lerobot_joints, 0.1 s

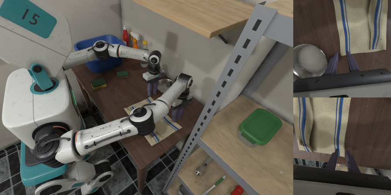R joints 100 13 -106 41 -78 93 -71, 621 -203 51, -3 -12 -99, 99 13 -5, 30. L joints 100 2 -103 44 -70 88 -41, 588 32 52, -3 -7 -100, -99 -14 4, 32. Torso joints 194. Base. Camera 205 -567 769, 34 59 -73, 89 -45 5
{"right_j1.pos": 100.4, "right_j2.pos": 12.6, "right_j3.pos": -106.4, "right_j4.pos": 41.2, "right_j5.pos": -78.3, "right_j6.pos": 93.4, "right_j7.pos": -71.0, "right_grip.pos": 23, "left_j1.pos": 100.2, "left_j2.pos": 1.7, "left_j3.pos": -102.6, "left_j4.pos": 43.6, "left_j5.pos": -69.9, "left_j6.pos": 88.0, "left_j7.pos": -41.3, "left_grip.pos": 25, "t1.pos": 194.5, "forward.pos": 0.0, "left.pos": 0.0, "turn_left.pos": 0.0}

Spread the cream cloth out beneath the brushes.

{"right_j1.pos": 99.6, "right_j2.pos": 13.3, "right_j3.pos": -106.1, "right_j4.pos": 42.3, "right_j5.pos": -78.9, "right_j6.pos": 90.2, "right_j7.pos": -71.0, "right_grip.pos": 26, "left_j1.pos": 99.7, "left_j2.pos": 1.8, "left_j3.pos": -103.5, "left_j4.pos": 44.8, "left_j5.pos": -71.7, "left_j6.pos": 85.4, "left_j7.pos": -40.3, "left_grip.pos": 25, "t1.pos": 194.6, "forward.pos": 0.0, "left.pos": 0.0, "turn_left.pos": 0.0}
